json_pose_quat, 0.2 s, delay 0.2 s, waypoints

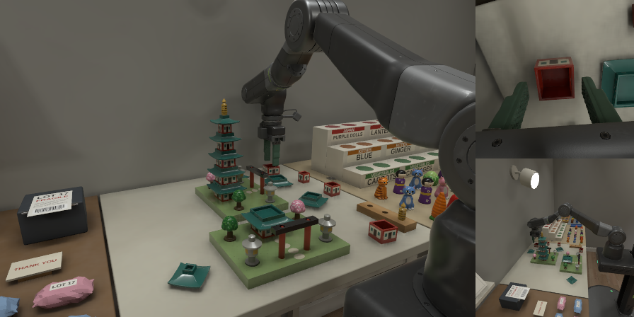R 777 -155 52, 0 0 -100, -99 15 0, 58. Base. Camera -72 392 333, 86 -43 -26, -45 -89 -2
{"arm": {"position": [0.777, -0.155, 0.052], "rotation": [0.002, -0.652, 0.758, 0.001], "gripper": 0.058}, "base": [0.000, 0.000, 0.000]}

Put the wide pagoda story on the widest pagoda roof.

{"arm": {"position": [0.777, -0.155, 0.027], "rotation": [-0.002, -0.650, 0.760, 0.002]}, "base": [0.000, 0.001, 0.000]}
